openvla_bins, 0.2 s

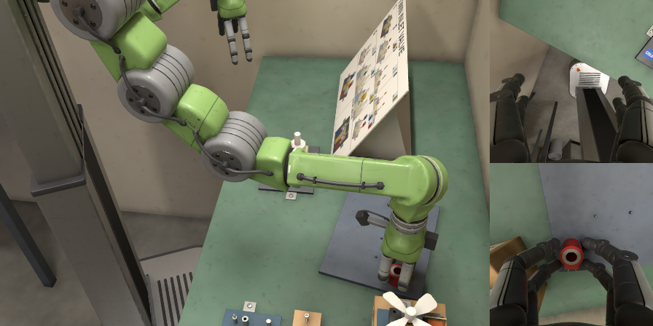R 293 209 1010, 8 72 69, 45 -64 62, 30, tips 19 -23 146, 18 23 147, -18 23 147, -18 -23 147. L -26 -312 1372, 9 72 69, 25 65 -71, 126, tips 18 74 147, 18 -74 147, -18 -74 147, -18 74 147. Base. Camera 908, -9 -72 -69

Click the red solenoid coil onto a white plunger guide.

127 128 128 128 128 128 60 128 128 128 128 128 128 128 128 128 128 128 128 128 128 128 128 128 128 255 128 128 128 128 128 128 128 128 128 128 128 128 128 128 128
